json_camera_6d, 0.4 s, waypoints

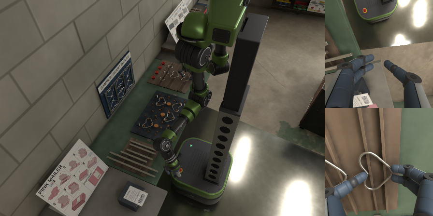R 201 -245 2020, 3 65 76, 91 30 -29, 47, tips 0 -32 130, 12 32 131, -12 32 131. L 57 368 1378, 3 65 76, 71 52 -47, 22, tips 0 20 146, 12 -19 147, -12 -19 147. Base. Camera 2211, -4 -65 -76
{"right": {"position": [0.201, -0.245, 2.020], "rotation": [0.415, -0.704, 0.577, 0.909, 0.296, -0.292], "gripper": 0.047, "thumb": [0.000, -0.032, 0.130], "index": [0.012, 0.032, 0.131], "middle": [-0.012, 0.032, 0.131]}, "left": {"position": [0.057, 0.368, 1.378], "rotation": [0.702, -0.558, 0.442, 0.711, 0.520, -0.472], "gripper": 0.022, "thumb": [0.000, 0.020, 0.146], "index": [0.012, -0.019, 0.147], "middle": [-0.012, -0.019, 0.147]}, "base": [0.000, 0.000, 0.000]}

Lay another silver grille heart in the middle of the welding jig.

{"right": {"position": [0.201, -0.244, 2.021], "rotation": [0.414, -0.704, 0.577, 0.909, 0.296, -0.292], "gripper": 0.029, "thumb": [0.000, -0.028, 0.128], "index": [0.012, 0.028, 0.130], "middle": [-0.012, 0.027, 0.129]}, "left": {"position": [0.057, 0.368, 1.378], "rotation": [0.702, -0.558, 0.442, 0.711, 0.520, -0.473], "gripper": 0.022, "thumb": [0.000, 0.020, 0.146], "index": [0.012, -0.019, 0.147], "middle": [-0.012, -0.019, 0.147]}, "base": [0.000, 0.000, 0.000]}
